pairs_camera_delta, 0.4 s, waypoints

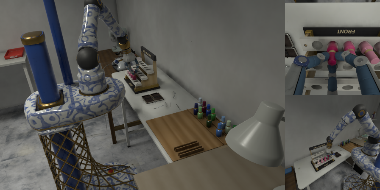R -62 -163 1747, 27 83 48, 17 -54 83, 14, tips 0 -16 146, 13 6 146, -12 7 146. Base. Camera 778, -9 -88 -46

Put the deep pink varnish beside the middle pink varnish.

position x=+0 y=+3 z=+1 grip=-14 thumb thumb_x=+0 thumb_y=+9 thumb_z=-5 index index_x=-10 index_y=-7 index_z=-6 middle middle_x=+9 middle_y=-6 middle_z=-5 | base forward=+0 left=+0 turn_left=+0.0
